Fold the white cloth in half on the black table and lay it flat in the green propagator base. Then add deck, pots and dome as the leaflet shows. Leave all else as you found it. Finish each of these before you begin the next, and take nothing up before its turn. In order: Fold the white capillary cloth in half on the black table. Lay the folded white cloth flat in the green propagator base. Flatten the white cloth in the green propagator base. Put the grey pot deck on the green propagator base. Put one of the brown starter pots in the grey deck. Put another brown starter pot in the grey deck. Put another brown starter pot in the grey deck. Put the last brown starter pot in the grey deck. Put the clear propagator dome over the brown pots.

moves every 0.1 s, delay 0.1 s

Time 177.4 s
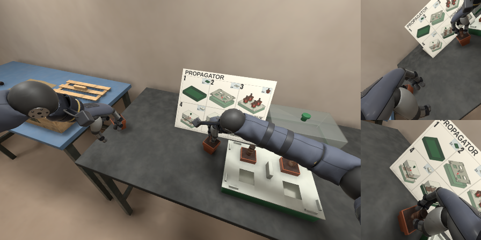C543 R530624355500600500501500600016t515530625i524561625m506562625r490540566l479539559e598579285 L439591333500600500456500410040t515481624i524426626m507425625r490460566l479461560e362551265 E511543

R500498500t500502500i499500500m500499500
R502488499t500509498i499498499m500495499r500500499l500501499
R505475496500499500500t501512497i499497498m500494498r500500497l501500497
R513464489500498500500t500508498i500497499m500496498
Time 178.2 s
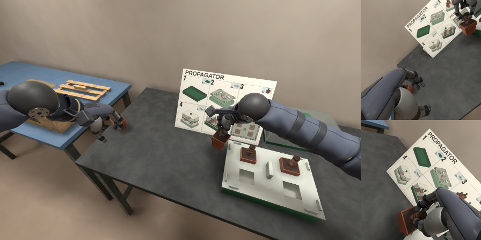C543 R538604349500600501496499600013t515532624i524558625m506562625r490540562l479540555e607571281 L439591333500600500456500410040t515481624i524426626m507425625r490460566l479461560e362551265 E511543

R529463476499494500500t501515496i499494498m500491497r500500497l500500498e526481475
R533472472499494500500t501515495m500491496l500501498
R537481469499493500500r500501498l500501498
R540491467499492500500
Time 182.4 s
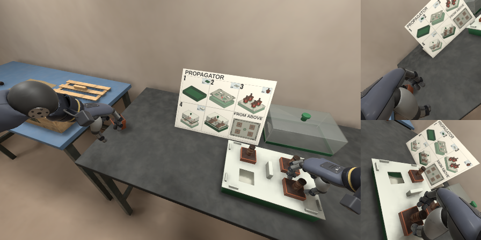C543 R592619303502600502464498593040t515520624i524574625m506574625r490540562l478539557e633552210 L439591333500600500456500410040t515481624i524426626m507425625r490460566l479461560e361551265 E511543

R506469492500504500500r500500502l501500502 L489508529500499500500
R513462483500509500500r500500502 L484511539500498500500
R519461476500514500500r500500502e489481461 L482512545500498500500
R523463472499516501500e485482458 L482512546500498500500
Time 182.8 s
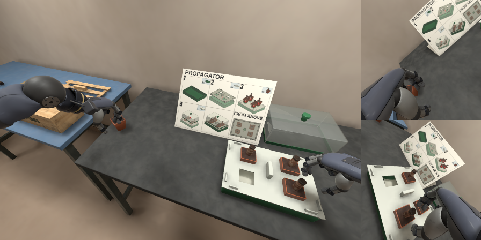C543 R596605298502600503473498596040t515519624i524574625m506574625r490540565l479539560e632546202 L433595347500600499459500409040t515481624i524426626m507425625r490460566l479461560e363552270 E511543

R527469471499517501500 L482512546501498500500e509502523
R532477473499517501500 L482512547501498500500
R537485477499517501500 L481512548501498501500
R541494479499518500500 L481513547501498501500
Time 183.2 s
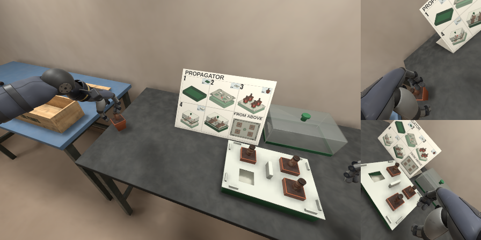C543 R609592286502600502499498600040t515519624i524574625m506574625r490540566l479539560e624538184 L425601368500600499461499408040t515481624i524426626m507425625r490460566l479461560e367554280 E511543

R543499480499518500500 L482513547501498500500
R542500479500518501500e486495483 L483514546501497500500
R534500474500518500500 L486517536
R524500465499518500500 L492520520
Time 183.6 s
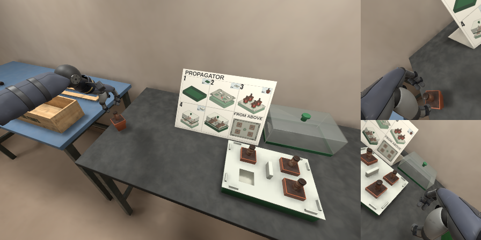C543 R627592276501600501527499596040t515519624i524574625m506574625r490540566l479539560e616534174 L418608388500600499464499407040t515481624i524426626m507425625r490460566l479461560e375558292 E511543

R512500457499518500500 L496515508
R504499452500517500500 L498506502
R501499457500514500500
R501500469500511501500e472497480
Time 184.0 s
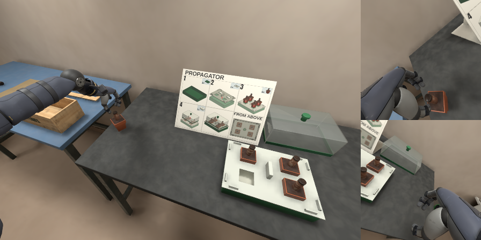C543 R632591257501600500552499586040t515519624i524574625m506574625r490540566l479539560e602529161 L416613392500600500464500407040t515481624i524426626m507425625r490460566l479461560e378560296 E511543

R501500483500507501500e484501489
R501501494
R500500499499500500500
R500500500
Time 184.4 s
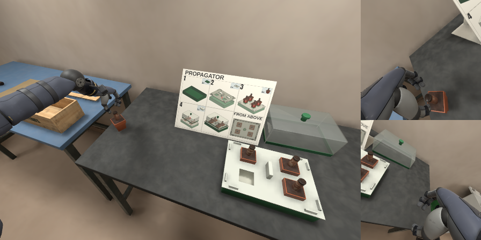C543 R632592250500600501559500581040t515519624i524574625m506574625r490540566l479539560e594528155 L416613392500600500464500407040t515481624i524426626m507425625r490460566l479461560e378560295 E511543

hold
L500505500
L500512500t500499500i499501500m500501500
L500517500t500497500i499502500m500502500
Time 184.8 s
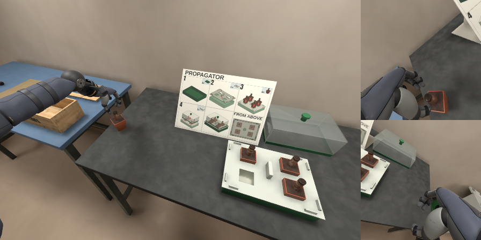C543 R632592250500600500558500581040t515519624i524574625m506574625r490540566l479539560e594528155 L416614392500600500464500407040t515481624i524426626m507425625r490460566l479461560e378560296 E511543

L500519500t500491499i499505499m500504499r500499498l500500498
L500518500t500495500i500505500m500505500r499500500l501500500
L500516500t500496500i500505500m500505500r500500501l500500501e501502500
L500510500t500498500i501504500m500504500r500500501l500500501
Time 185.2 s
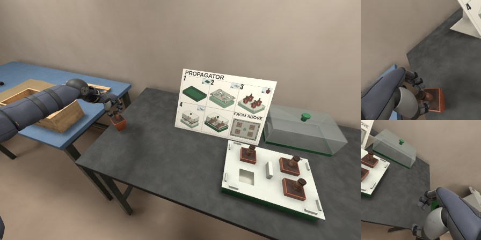C543 R632592250500600500558500581040t515519624i524574625m506574625r490540566l479539560e594528155 L416622392500600500464500407029t515475624i523431625m507430625r490460565l479461559e379563296 E511543

Lt500497500i500505500m500505500
Lt500497500i500505500m500505500
Lt500497500i500504500m500505500
Lt500497500i500505500m500505500
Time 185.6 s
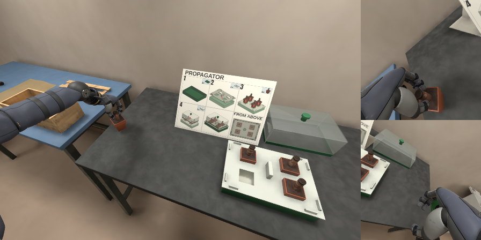C543 R632592250500600500558500581040t515519624i524574625m506574625r490540566l479539560e594528155 L416624392500600500464500407021t516472624i524437625m507436625r490460566l478461560e379563296 E511543

Lt499496500i500505500m500505500
Li500505500m500505500
Lt500497499i500501499m500502499
Lt501491497i499503498m499504497r500500498l500500498
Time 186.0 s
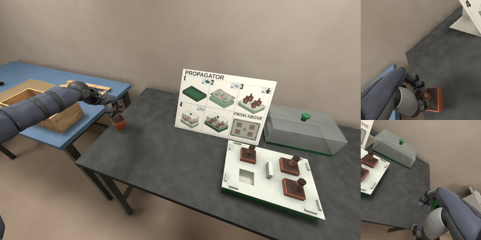C543 R632592250500600500558500581040t515519624i524574625m506574625r490540566l479539560e594528155 L416624392500600500464500407015t515471625i524441626m507440626r490460566l478461560e379563296 E511543

Lt502484495i498506498m499506497r500500497l501500497
Lt502483495i498507498m499507497
L503493498i499508497m500508497r500500497l501499497
L508483496500501500500i499509497r500500497
